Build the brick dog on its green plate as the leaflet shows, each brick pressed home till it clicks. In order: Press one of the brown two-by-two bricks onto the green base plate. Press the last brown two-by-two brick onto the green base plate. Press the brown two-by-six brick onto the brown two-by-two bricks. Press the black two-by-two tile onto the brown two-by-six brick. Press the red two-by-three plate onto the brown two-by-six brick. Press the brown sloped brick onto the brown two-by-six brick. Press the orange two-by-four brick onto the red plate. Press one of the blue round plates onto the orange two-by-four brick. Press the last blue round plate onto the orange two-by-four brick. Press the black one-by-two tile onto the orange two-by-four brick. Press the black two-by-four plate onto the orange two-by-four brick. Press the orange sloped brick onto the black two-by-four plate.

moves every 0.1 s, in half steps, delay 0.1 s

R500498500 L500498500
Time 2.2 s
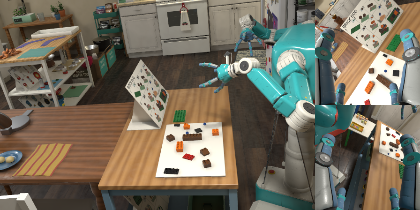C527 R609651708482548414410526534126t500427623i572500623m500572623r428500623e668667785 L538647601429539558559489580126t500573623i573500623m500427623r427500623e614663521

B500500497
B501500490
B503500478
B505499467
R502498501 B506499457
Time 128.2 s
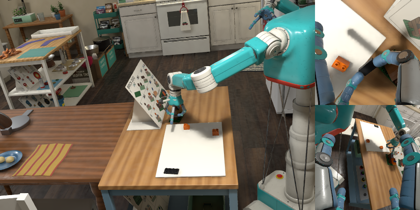C527 R629622705450548428429526566126t500427623i572500623m500572623r428500623e714636753 L494708636487599503405487528026t500521611i586500616m500481611r411500614e530635572

L486480601508508505500i494500503r506500503
L502494606498506496500i495500503r506500503
L520496606493502489500i495500503r506500503
L535496597485500481500
L544498584478500476500i498500501r504500502
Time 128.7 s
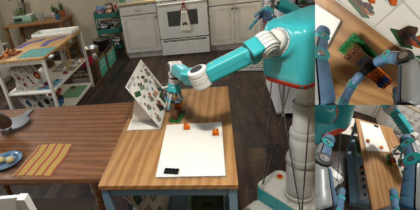C527 R628622705450548428429526566126t500427623i572500623m500572623r428500623e714636753 L493702663485599508407483532026t500521611i579500621m500481611r420500619e527640592

L543498570481500482500
L536500555489500491500
L522508530494500496500
L507516509
L500514498
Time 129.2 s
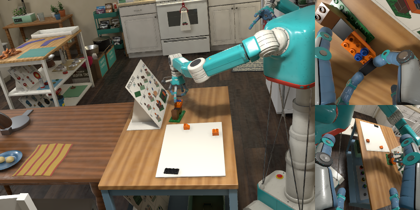C527 R628622705450548428429526566126t500427623i572500623m500572623r428500623e714636753 L503703680499600494406501533026t500521611i577500622m500481611r424500621e530642616

L500508498
L502504498
hold
hold
hold
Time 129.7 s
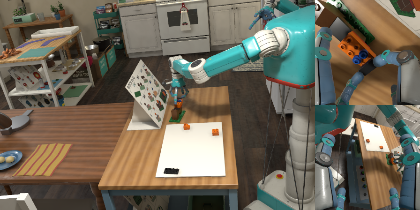C527 R628622705450548428429526566126t500427623i572500623m500572623r428500623e714636753 L503706680499600494406501533026t500521611i577500622m500481611r424500621e531643616

L500498496502500500500
L502502494506502498500
L502504494506504498500
L502504498
L500504500
L502504498
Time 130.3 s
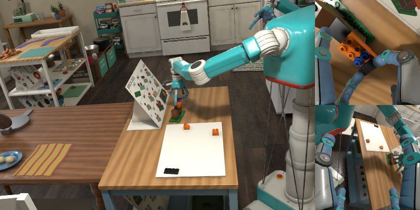C527 R628622705450548428429526566126t500427623i572500623m500572623r428500623e714636753 L503707679499600497406500535026t500521611i577500622m500481611r424500621e530644614

L502504498
L502504498i499500500m500510494r501500501
L500504496t500492495m500512493
L500502496t500491495m500513492
L500502494t500490494m500515491
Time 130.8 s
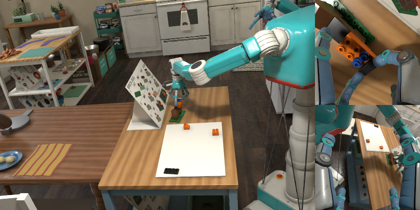C527 R629622705450548428429526566126t500427623i572500623m500572623r428500623e714636753 L503708679499600497406500535026t500521611i576500622m500481611r424500622e531644614

L498502494t500489493m500516489
L498500494t500488492m500518488
hold
L500502494
hold
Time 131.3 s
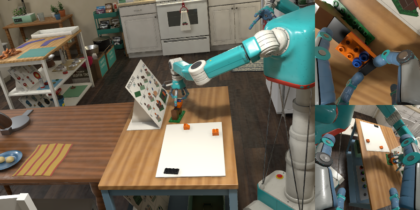C527 R628622705450548428429526566126t500427623i572500623m500572623r428500623e714636753 L503708679499600497406500535026t500521611i575500622m500481611r425500622e530644614

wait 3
L500504496
hold
L498506494500500498500
L498506494498500496500
hold
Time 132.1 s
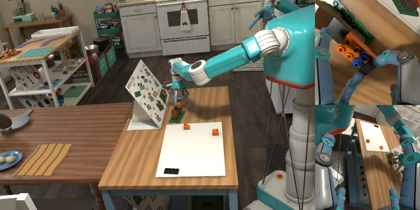C527 R629622705450548428429526566126t500427623i572500623m500572623r428500623e714636753 L503708678500600498406501535026t500521611i575500622m500481611r425500622e530644614

L500504496498500496500
L500504494
L500506494500500502500
L500506494502500506500
L500504494502500506500
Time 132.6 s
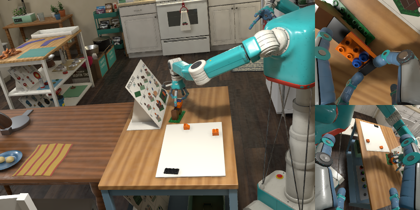C527 R629622705450548428429526566126t500427623i572500623m500572623r428500623e714636753 L503708678500600497406501535026t500521611i575500622m500481611r425500622e530644614

hold
hold
hold
L498504496498500498500
hold
hold
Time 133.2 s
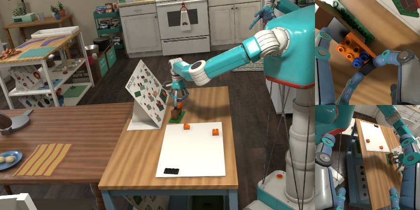C527 R629622705450548428429526566126t500427623i572500623m500572623r428500623e714636753 L503708678499600497406500535026t500521611i575500622m500481611r425500622e530644613

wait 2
L498506494500498502500
L498506494502498504500
L498504494502500504500
hold
L498506496
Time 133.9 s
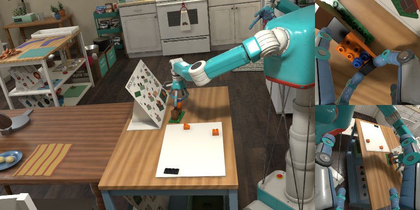C527 R629622705450548428429526566126t500427623i572500623m500572623r428500623e714636753 L503708678497600498406498535026t500521611i575500622m500482611r425500622e530644612

L498506496498500496500
L498506496497500492500
hold
L500504494498500498500
L500504494
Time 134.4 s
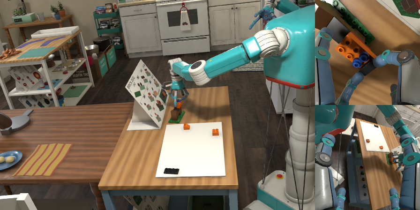C527 R629622705450548428429526566126t500427623i572500623m500572623r428500623e714636753 L502708678500600497406501535027t500521611i575500622m500481611r425500622e530644613

L500506494500500502500
hold
hold
L500494498502500498500
L498490498504500498500
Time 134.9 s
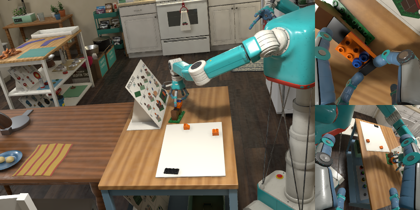C527 R629622705450548428429526566126t500427623i572500623m500572623r428500623e714636753 L503708678500600498406500535027t500521611i575500622m500481611r425500622e530644613

L498488498506500498500t500489494m500515490
L500490496t500493496i499500500m500511494r501500500
Lt500494497m500509495
L500496498502500500500
hold
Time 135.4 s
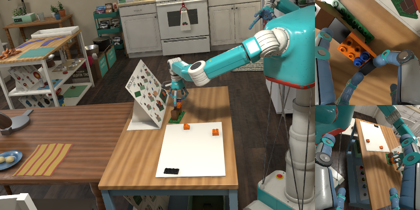C527 R628622705450548428429526566126t500427623i572500623m500572623r428500623e714636753 L502707677501600500406501535026t500521611i575500622m500481611r426500622e530644611

Li501500500r499500500
hold
hold
L502498498500500498500
L504498498504500496500
hold
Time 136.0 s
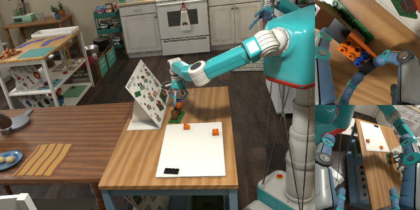C527 R628622705450548428429526566126t500427623i572500623m500572623r428500623e714636753 L502707677501600501406501535026t500521611i576500622m500482611r425500622e529644610

L502500498
L502502500
L502506500
L500506500
L500504498
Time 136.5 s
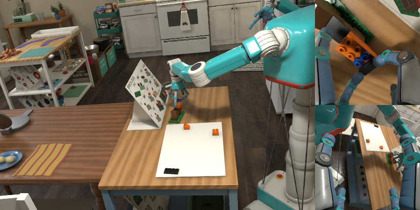C527 R628622705450548428429526566126t500427623i572500623m500572623r428500623e714636753 L503708677502600503406501535026t500521611i575500622m500481611r425500622e530645610

L500504498t500493496m500511494
L500504498500502500500t500492495m500512493
L500502498t500491495m500514492
Lt500490494m500516491
Lt500489493m500517489
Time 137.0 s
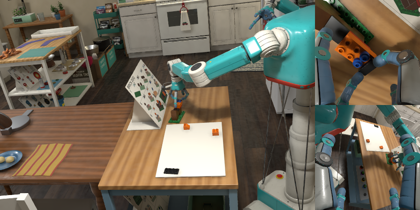C527 R629622705450548428429526566126t500427623i572500623m500572623r428500623e714636753 L503708677502600503407501536026t500521611i575500622m500481611r425500622e530645610

L500500496t500488492m500518488
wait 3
L500496498
L500494498
L498494498t500490494m500516490
Lt500493496i499500500m500511494
Lt500494497m500509495
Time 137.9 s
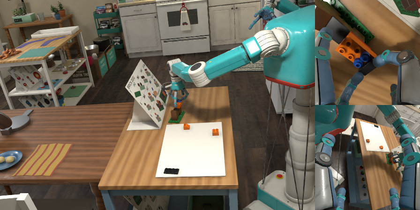C527 R628622705450548428429526566126t500427623i572500623m500572623r428500623e714636753 L502708677502600503407501536026t500521611i575500622m500481611r425500622e530644610

hold
hold
Li501500500
L500500500
L500502500
L502502498
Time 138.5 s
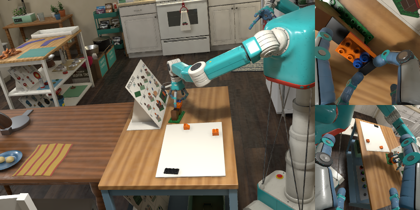C527 R628622705450548428429526566126t500427623i572500623m500572623r428500623e714636753 L502708677502600503407501536026t500521611i575500622m500481611r425500622e530644610

L502502498
L500502498
L500502498t500493496m500511494
Lt500492495m500513493
Lt500491494m500514491
Lt500490494m500516490
Lt500489493m500517489
Lt500488493m500518488
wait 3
L500502496
L500504496
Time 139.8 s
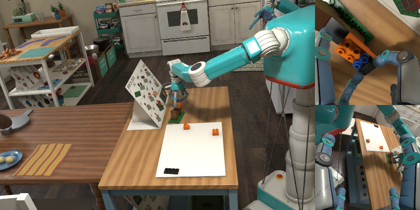C527 R629622705450548428429526566126t500427623i572500623m500572623r428500623e714636753 L502708677502600503407501536026t500521611i575500622m500481611r425500622e530645610

L500506496500500498500
L500504496498500496500
L500504494
L500502496498500498500
hold
